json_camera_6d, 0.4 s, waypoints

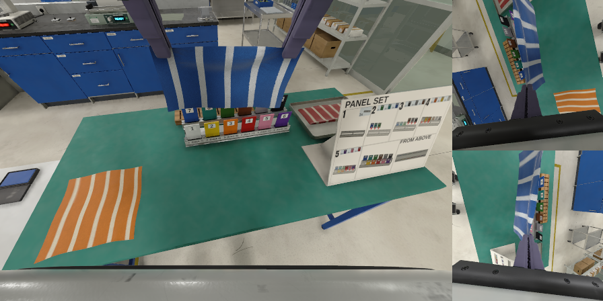R 109 -173 265, 0 18 98, 0 -98 18, 2. L -107 -174 265, -1 17 99, 0 99 -17, 2. Base. Head 0 52. Camera 537, 0 -62 -79
{"right": {"position": [0.109, -0.173, 0.265], "rotation": [-1.000, -0.002, -0.004, 0.001, -0.984, 0.176], "gripper": 0.002}, "left": {"position": [-0.107, -0.174, 0.265], "rotation": [1.000, 0.005, 0.008, -0.004, 0.986, -0.169], "gripper": 0.002}, "base": [0.000, 0.000, 0.000], "head": [0.000, 0.908]}

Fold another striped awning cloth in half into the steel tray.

{"right": {"position": [0.110, -0.173, 0.265], "rotation": [-1.000, -0.002, -0.003, 0.002, -0.985, 0.175], "gripper": 0.001}, "left": {"position": [-0.106, -0.174, 0.265], "rotation": [1.000, 0.011, 0.003, -0.010, 0.986, -0.168], "gripper": 0.001}, "base": [0.000, 0.000, -0.211], "head": [0.000, 0.908]}
